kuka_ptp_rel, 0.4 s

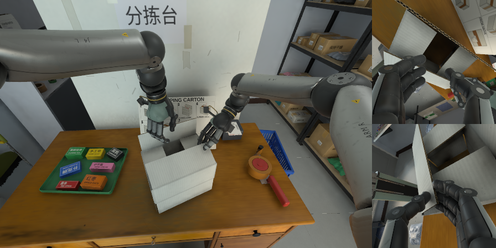R joints 100 33 -123 65 -64 71 137, 555 -178 232, -40 68 -61, 85 4 -52, 2, tips 0 -14 145, 23 7 146, 0 6 146, -23 7 147. L joints 117 4 -112 78 -70 32 -63, 574 -31 311, 0 -11 -99, 67 -74 8, 33, tips 0 29 145, 23 -23 146, 0 -22 147, -23 -23 147. Torso joints 768. Base. Head -11 40. Camera 138 -19 719, 75 -14 -65, -19 -98 0

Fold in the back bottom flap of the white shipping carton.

R: PTP_REL {A1 0.64, A2 6.48, A3 1.84, A4 9.35, A5 13.73, A6 -8.11, A7 -23.36}
R: GRIP(13.0)
R: SET_thumb({thumb_x 0.0, thumb_y -4.1, thumb_z 0.0})
R: SET_index({index_x 0.0, index_y 7.9, index_z 0.2})
R: SET_middle({middle_x 0.0, middle_y 8.9, middle_z 0.6})
R: SET_ring({ring_x 0.0, ring_y 5.1, ring_z -0.1})
L: PTP_REL {A1 -3.88, A2 11.28, A3 7.30, A4 7.55, A5 -0.50, A6 -8.58, A7 26.46}
L: GRIP(26.8)
L: SET_thumb({thumb_x 0.0, thumb_y -0.8, thumb_z -1.4})
L: SET_index({index_x 0.0, index_y 2.3, index_z -0.5})
L: SET_middle({middle_x 0.0, middle_y 2.2, middle_z -0.5})
L: SET_ring({ring_x 0.0, ring_y 1.3, ring_z -0.5})
